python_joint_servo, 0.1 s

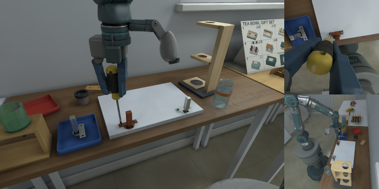R joints -10 8 119 0 52 -136, 445 72 151, 1 1 -100, -57 -82 -1, 27. Torso joints 55. Base. Camera 88 210 378, 73 -43 -53, -50 -86 1
arm.servo_j([-0.170, 0.142, 2.084, 0.005, 0.906, -2.366])
arm.gripper.move(0.027)
torso.move(0.055)
base.move(0.000, 0.000, 0.000)

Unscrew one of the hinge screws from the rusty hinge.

arm.servo_j([-0.169, 0.154, 2.077, -0.006, 0.908, -2.884])
arm.gripper.move(0.019)
